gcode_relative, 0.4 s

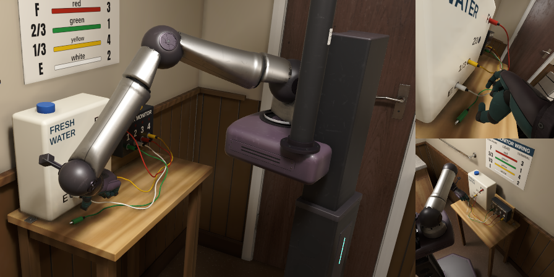R 383 386 864, 39 -17 -91, 26 -92 29, 24, tips 16 20 109, 16 75 111, 7 43 74, -10 41 66, -21 39 59. Base. Camera -423 996 1420, 56 -75 -35, -78 -62 8

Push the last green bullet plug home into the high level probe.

G91 G1 X-18.6 Y1.0 Z-0.8 A4.2 B1.6 C15.3 S46.3
M100 (thumb) -0.7 -6.9 8.1
M100 (index) 0.0 4.1 5.7
